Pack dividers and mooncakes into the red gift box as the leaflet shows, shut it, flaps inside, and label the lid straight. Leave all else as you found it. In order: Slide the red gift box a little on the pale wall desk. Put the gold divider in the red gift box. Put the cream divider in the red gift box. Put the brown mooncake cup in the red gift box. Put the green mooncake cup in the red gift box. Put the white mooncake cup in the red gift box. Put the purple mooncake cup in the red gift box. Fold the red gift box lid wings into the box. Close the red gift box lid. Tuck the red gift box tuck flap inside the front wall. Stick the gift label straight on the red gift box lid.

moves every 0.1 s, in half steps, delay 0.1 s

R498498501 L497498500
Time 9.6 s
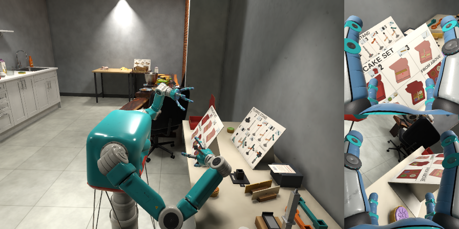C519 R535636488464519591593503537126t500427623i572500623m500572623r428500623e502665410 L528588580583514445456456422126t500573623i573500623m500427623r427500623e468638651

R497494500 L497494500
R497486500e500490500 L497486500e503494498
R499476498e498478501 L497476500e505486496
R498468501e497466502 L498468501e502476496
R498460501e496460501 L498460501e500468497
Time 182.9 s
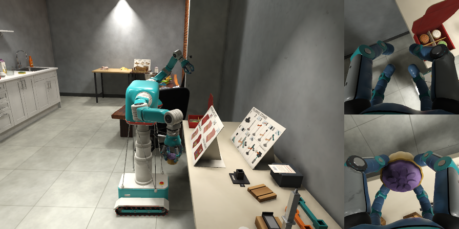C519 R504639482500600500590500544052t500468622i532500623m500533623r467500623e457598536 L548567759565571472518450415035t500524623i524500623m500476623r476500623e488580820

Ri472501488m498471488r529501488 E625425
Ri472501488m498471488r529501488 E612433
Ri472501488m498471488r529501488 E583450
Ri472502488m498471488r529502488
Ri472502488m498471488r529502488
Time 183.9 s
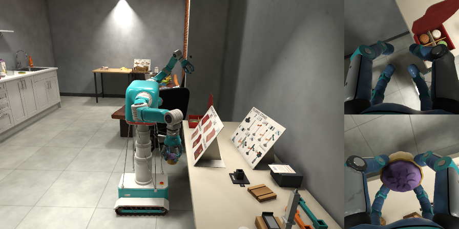C519 R504639482500600500590500544052t500468622i532500623m500533623r467500623e457598536 L548567759565571472518450415035t500524623i524500623m500476623r476500623e488580820

R508494503498494500500i472502488m498471488r529502488 L505502495496500503500
R527484513496480500500i472502488m498471488r529502488 L521514480486502512500
R544476521494468497500i472502488m498471488r529502488 L536526470479502520500
R552476522494464497500i472502488m498471488r529502488 L542530467477502523500
R552476522494464497500i472502488m498471488r529502488 L541530465477502523500
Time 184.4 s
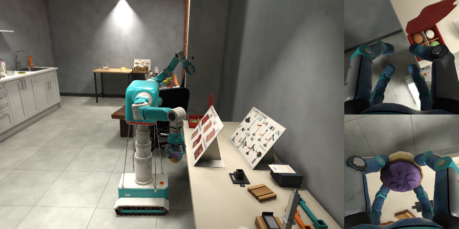C519 R511636485501600497581501558052t500468622i532500623m500533623r467500623e460597536 L553571754557574463522443421035t500524623i524500623m500476623r476500623e495583817

R550474522494464497500i472502488m498471488r529502488 L539528464477502523500
R549474524494464497500i472502488m498471488r529502488 L539528464475502523500
R551474524494464497500i472502488m498471488r529502488 L539530464475502523500
R549474524494464497500i472502488m498471488r529502488 L539532464477502523500
R550474522494466497500i472502488m498471488r529502488 L539530464477502523500
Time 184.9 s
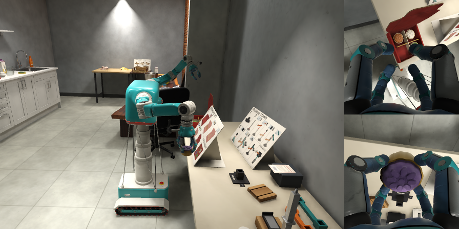C519 R523631490504600493560503580052t500468622i532500623m500533623r467500623e466596537 L563579745540575447534434433035t500524623i524500623m500476623r476500623e504588812

R550474522494464497500i472502488m498471488r529502488 L539528464475502523500
R552474522494464497500i472502488m498471488r529502488 L538530466475502523500
R549476524492464497500i472502488m498471488r529502488 L538530466477502521500
R547476524492464497500i472502488m498471488r529502488 L539528464477502521500
R548474522494464497500i472502488m498471488r529502488 L539530464477502523500
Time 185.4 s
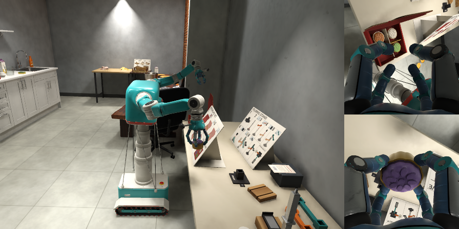C519 R538625497510599489527508596052t500468622i532500623m500533623r467500623e477597539 L575588734521567429549430448035t500524623i524500623m500476623r476500623e516597802

R550474522494464497500i472502488m498471488r529502488 L539530464477502523500
R547474524494466497500i472502488m498471488r529502488 L539530464475502521500
R541476525492466497500i472502488m498471488r529502488 L537530464475502521500
R535478526492464499500i472502488m498471488r529502488 L537530464477502523500
R531478528492464499500i472502488m498471488r529502488 L537530464477502523500
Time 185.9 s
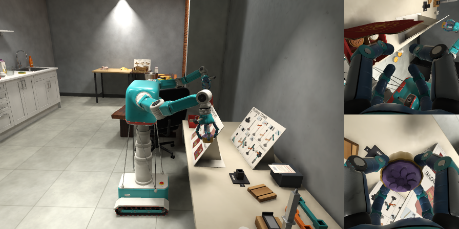C519 R551619503515598487494514599052t500468622i532500623m500533623r467500623e487596543 L585596723505552415563432462035t500524623i524500623m500476623r476500623e524605789

R527480529492466499500i472502488m498471488r529502488 L532526470482500518500
R518482532492466499500t500519492i472502488m498471488r529502488 L516512484489500511500
R510482535490466501500i472502488m498471488r529502488
R504482537490464501500i472502488m498471488r529502488
R501484538490464501500i472502489m498471489r529502488
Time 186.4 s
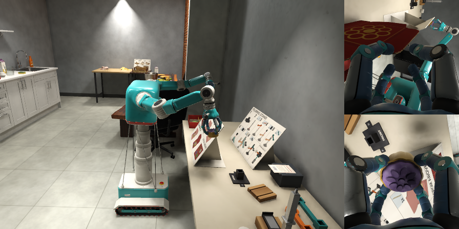C519 R557615512519597485462521590052t500468622i532500623m500533623r467500623e487595543 L591600718498542409571436469035t500524623i524500623m500476623r476500623e526607783

R501486540490466501500i472502488m498471488r529502488
R499488540490466503500t500519493i472502488m497471488r529502488
R499486540490466503500i472502488m497471488r529502488e484490496
R499486540490466501500i472502488m497471488r529502488
R499486540490466501500i472502489m497471488r529502488
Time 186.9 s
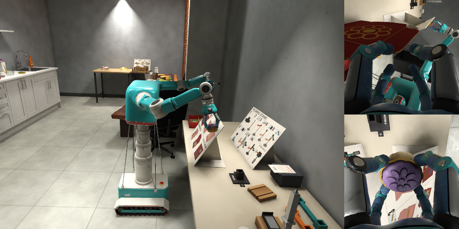C519 R558612523523596482435528570052t500468622i532500623m500533623r467500623e483594542 L591601718498542409571436469035t500524623i524500623m500476623r476500623e526607783

R497486540490466503500i472502489m497471488r529502488
R497486538488466503500i472503488m497471488r529502488
R499486538488466501500i472503488m497471488r529503488
R499486540490466501500i472503489m497471488r529503488
R499486540490466503500i472503489m497471488r529503488
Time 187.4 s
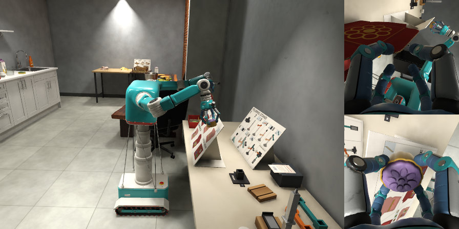C519 R559609532526594480417533546052t500468622i532500623m500533623r467500623e481593541 L591601718498542409571436469035t500524623i524500623m500476623r476500623e526607783

R499486540490464503500i472503489m497471488r529503488
R499486540490464501500i472503489m497471488r529503488
R497484538490466501500i472503489m497471488r529503488
R497486540490466501500i472503489m497471488r529503488
R499486540490466503500i472503489m497471488r529503488e502490502
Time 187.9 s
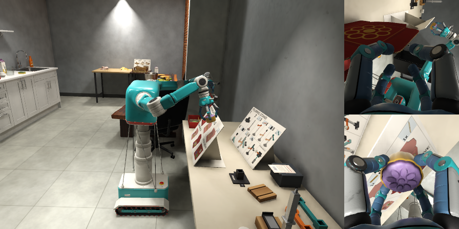C519 R559606543531593480407534513052t500468622i532500623m500533623r467500623e481592541 L591600718499542409570436469035t500524623i524500623m500476623r476500623e526607783

R499486540488466503500i472503489m497471488r529503488e500488502
R497488540488466501500i472503489m497471488r529503488e504492502
R497490540490466503500i472503489m497471488r529503488e506496503 L496498500
R497490542490466503500i472503489m497471488r529503488e508498503
R495492544488466503500i472503489m497471488r529503488e508500503
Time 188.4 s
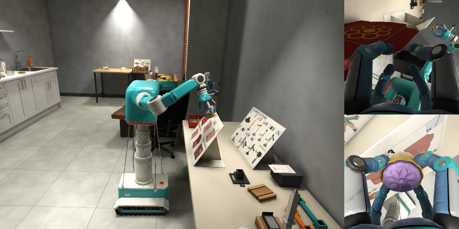C519 R559604555536592481408531476052t500468622i532500623m500533623r467500623e482590542 L591601718498542409570436469035t500524623i524500623m500476623r476500623e526607783

R493496545488466503500i472503489m497471488r529503488e510502503
R493498545488466503500i472503489m497471488r529503488e510502503
R491498545488466503500i472503489m497471488r529503488e504494502
R488500547487466505500i472503489m497471488r529503488e502490502
R488500549485468504500i472503489m497471488r530503488e511494505
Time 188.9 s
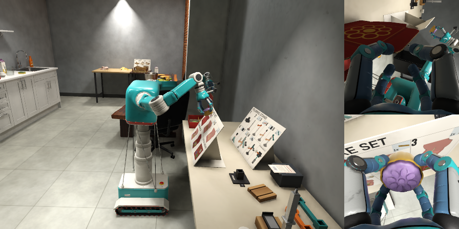C519 R558604568539590482420523444052t500468622i532500623m500533623r467500623e484589543 L591601718499542409571436469035t500524623i524500623m500476623r476500623e526607783

R491500541488472503500i472503489m497471488r530503488
R495500522i472503489m497471488r530503488
Ri472503489m497471488r530503488
R496496500500500500500i472503489m497471488r530503488
Ri472503489m497471488r530503488
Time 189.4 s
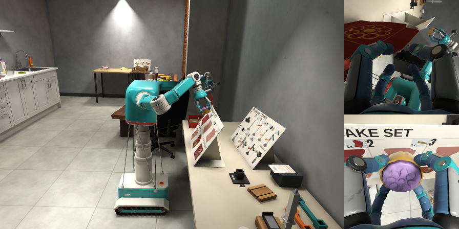C519 R557604574540590482430517431052t500468622i532500623m500533623r467500623e486589543 L591601718499542409571436469035t500524623i524500623m500476623r476500623e526607783

R498496500i472503489m497471488r530503488
Ri472503489m497471488r530503488
Ri472503489m497471488r530503488 L498496502
R498496500i472503489m497471488r530503488
Ri473503489m497471488r530503488 L500496502
